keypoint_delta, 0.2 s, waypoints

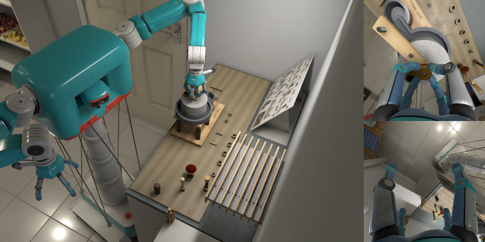R -384 907 525, 0 100 0, 61 0 79, 126, tips 0 -73 123, 72 0 123, 0 72 123, -72 0 123. L 67 1013 1030, 1 100 -1, 94 -1 -33, 23, tips 0 18 122, 18 0 123, 0 -18 123, -18 0 123. Base. Camera 1279, 1 76 65, 100 -1 0

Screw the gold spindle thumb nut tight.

R500500500 L500501499476501495521500508t500485492i477500487m500523487r525500485 B500500500
